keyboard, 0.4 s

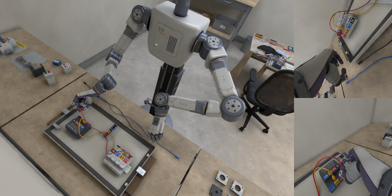R -256 822 558, -19 68 -71, -98 -11 16, 0, tips 17 36 107, 19 55 109, 7 45 63, -10 43 56, -22 42 51. L 178 852 437, 38 88 -28, 58 0 81, 6, tips 17 -32 107, 18 -62 108, 7 -44 74, -10 -40 66, -21 -39 59. Base. Camera 942, 11 76 64, 99 -14 0

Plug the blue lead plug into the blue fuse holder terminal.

R> d3 f24 s19 k3 e1 l2 L> d82 f29 s40 k4 l5 x1
